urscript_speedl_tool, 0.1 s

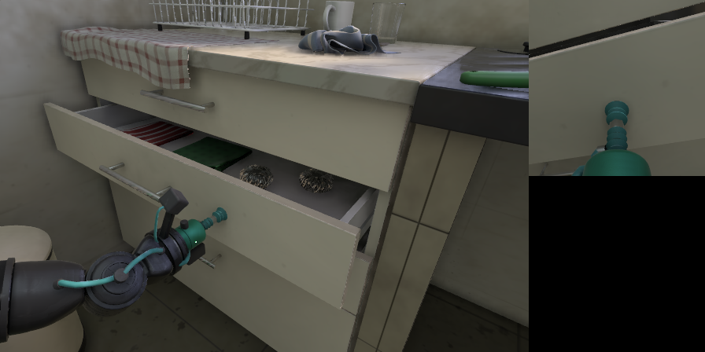R -63 305 428, 60 0 80, 80 0 -60, 0. Camera 337, 1 47 88, 100 -3 0

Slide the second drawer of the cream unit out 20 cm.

speedl(in_tool([0.000, 0.001, -0.172, 0.00, 0.00, 0.00]), a=5)
rq_move(255)
